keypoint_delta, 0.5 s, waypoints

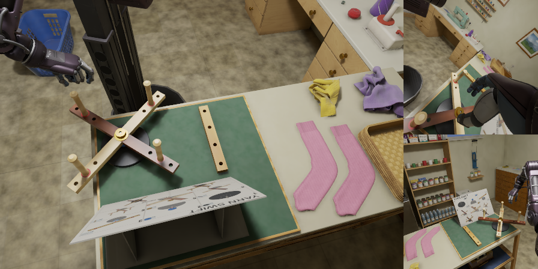R -318 546 486, 0 100 1, 95 -1 30, 45, tips 13 10 105, 20 68 106, 5 68 106, -8 34 55, -18 33 49. Base. Camera 1678, 4 86 51, 100 -4 0

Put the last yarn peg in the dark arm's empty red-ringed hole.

R518489488502501506497501492t500500500i500500500m500499500r500500500l501500501 B500500500
